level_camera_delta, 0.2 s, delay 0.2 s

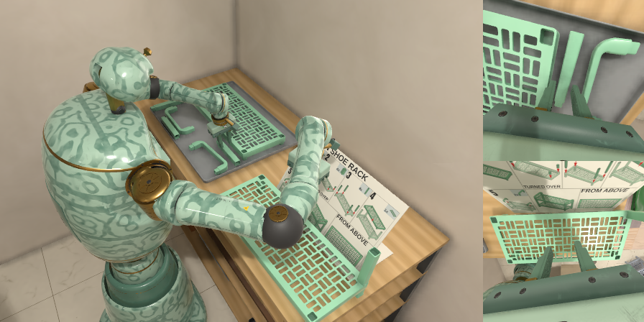R 179 787 728, 1 100 -1, 69 -1 -72, 42. L -76 984 1175, 10 99 6, -84 12 -52, 30. Base. Camera 1825, -1 68 73, 100 1 0

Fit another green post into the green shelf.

R452520555500493501500 L500500500 B500500500
